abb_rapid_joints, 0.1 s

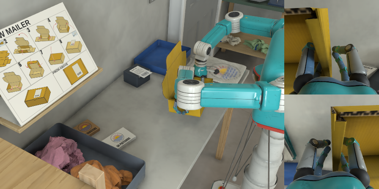R joints 77 39 -80 101 83 -79 33, 426 -107 911, -1 3 -100, 72 70 1, 20, tips 0 -13 121, 19 0 121, 0 20 122, -13 0 121. L joints 82 44 -89 103 87 -72 29, 428 136 908, -1 -1 -100, -69 73 0, 19, tips 0 11 119, 23 0 121, 0 -21 121, -11 0 121. Torso joints 485. Base. Camera 115 1286 1868, 33 -73 -59, -91 -42 1
T_ROB_R: MoveAbsJ [76.9,38.9,-80.1,100.7,82.7,-78.8,32.9], vmax, fine, tool0;
T_ROB_R: g_MoveTo 19.5;
T_ROB_R: Set_thumb [0.0,-13.0,121.0];
T_ROB_R: Set_index [19.0,0.0,121.2];
T_ROB_R: Set_middle [0.0,20.0,121.7];
T_ROB_R: Set_ring [-12.7,0.0,121.1];
T_ROB_L: MoveAbsJ [82.4,43.6,-88.9,102.7,86.7,-72.1,29.1], vmax, fine, tool0;
T_ROB_L: g_MoveTo 18.6;
T_ROB_L: Set_thumb [0.0,10.8,118.8];
T_ROB_L: Set_index [23.0,0.0,121.4];
T_ROB_L: Set_middle [0.0,-21.3,121.3];
T_ROB_L: Set_ring [-11.0,0.0,121.0];
Set_torso [484.7];
Set_base [0.0,0.0,0.0];

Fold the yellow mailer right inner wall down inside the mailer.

T_ROB_R: MoveAbsJ [76.8,40.9,-80.0,103.3,82.8,-79.9,34.1], vmax, fine, tool0;
T_ROB_R: g_MoveTo 34.7;
T_ROB_R: Set_thumb [0.0,-25.9,122.0];
T_ROB_R: Set_index [28.0,0.0,121.2];
T_ROB_R: Set_middle [0.0,29.0,121.7];
T_ROB_R: Set_ring [-26.7,0.0,122.1];
T_ROB_L: MoveAbsJ [82.3,46.0,-89.1,105.8,86.5,-72.9,30.1], vmax, fine, tool0;
T_ROB_L: g_MoveTo 34.4;
T_ROB_L: Set_thumb [0.0,24.7,120.8];
T_ROB_L: Set_index [31.0,0.0,121.4];
T_ROB_L: Set_middle [0.0,-30.2,121.3];
T_ROB_L: Set_ring [-28.0,0.0,122.0];
Set_base [0.1,0.0,0.0];
